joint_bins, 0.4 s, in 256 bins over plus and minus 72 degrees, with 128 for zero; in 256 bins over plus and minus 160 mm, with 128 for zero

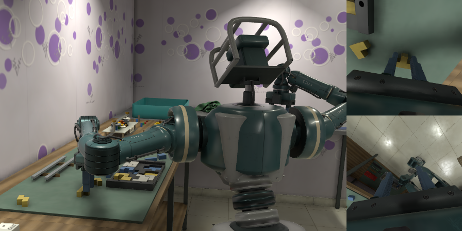R joints 115 64 -80 117 -64 113 -69, 341 -271 221, -1 0 -100, -78 -62 0, 57. L joints 93 134 -89 131 91 -95 -112, 144 503 40, -1 0 -100, -95 33 1, 31. Torso joints 262. Base. Camera -1118 485 499, 96 -20 -17, -20 -98 3

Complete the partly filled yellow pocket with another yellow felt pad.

128 128 128 128 128 128 128 133 128 129 126 128 127 130 127 24 128 128 128 128
